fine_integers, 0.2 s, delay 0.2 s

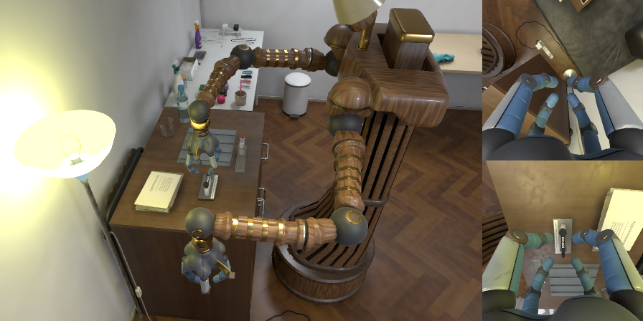R 620 279 1029, 0 0 -100, 73 -68 0, 60, tips 0 -40 178, 40 0 179, 0 40 179, -40 0 178. L 502 780 1018, 0 0 -100, -17 99 0, 33, tips 0 26 179, 26 0 179, 0 -26 178, -27 0 179. Base. Camera 311 1361 2062, 10 -74 -67, -99 -14 0
62045,27921,102914,28775,12515,-16,5987,0,-3989,17841,3992,-6,17883,13,3958,17874,-3955,-25,17849,50223,78023,101778,2711,-31254,21,3277,0,2630,17900,2630,-6,17859,9,-2606,17832,-2683,39,17921,0,0,0

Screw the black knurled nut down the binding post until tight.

62015,27924,106033,28747,12548,-47,5967,0,-4001,17840,4007,-6,17879,13,3972,17869,-3969,-25,17844,50224,78020,101774,2713,-31255,20,3293,0,2617,17905,2642,1,17857,0,-2618,17829,-2671,40,17923,-15,-6,3
